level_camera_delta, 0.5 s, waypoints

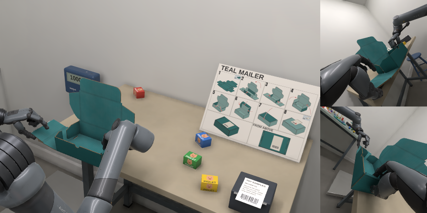R -144 759 1030, -18 94 29, -61 -34 72, 0, tips 14 40 122, 25 59 123, 6 45 64, -14 43 56. L -439 757 1156, 65 75 12, -73 66 -17, 35, tips 17 -11 124, 27 -81 125, 6 -43 75, -13 -40 66. Base. Camera 801, 2 48 88, 100 -5 0

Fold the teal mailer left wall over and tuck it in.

R498518499496500501500t505513496i500493498m500499500r500500500 L510455501500500500499t499498499i500500500m500500500r500499499 B500500500
